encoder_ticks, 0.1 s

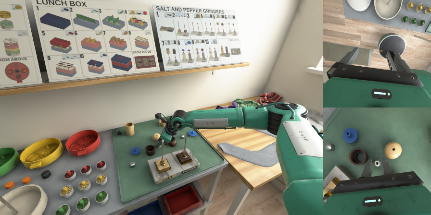R joints 90 53 -105 102 -93 45 -1, 642 -219 29, 32 38 -87, 77 -64 0, 30. L joints 139 80 -97 128 124 -116 55, 335 383 336, 0 0 -100, 0 -100 0, 110. Torso joints 601. Base. Head -22 30. Camera 138 -33 567, 80 -32 -50, -37 -93 0
3072,2652,854,3213,989,2565,2039,30,3625,2962,940,3502,3454,731,2673,110,601,0,0,2048,1799,2389

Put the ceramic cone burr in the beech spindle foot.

3065,2650,852,3211,983,2559,2041,30,3625,2963,940,3502,3454,731,2673,110,601,0,0,2048,1799,2391
